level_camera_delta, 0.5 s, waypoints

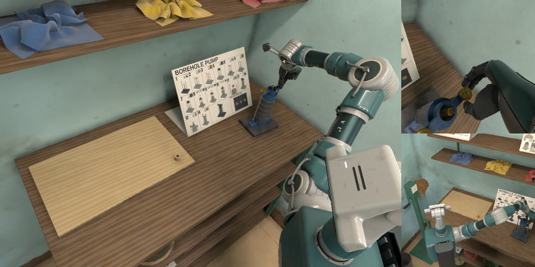R 428 651 959, 0 100 0, 57 0 82, 24, tips 4 28 122, 25 66 124, 7 69 125, -9 40 58, -22 39 53. Base. Camera 886, 8 72 69, 99 -12 0

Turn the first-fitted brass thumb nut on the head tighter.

R494471496500490500508t509495502i499504501m499502500r499500505l500500505 B500500500
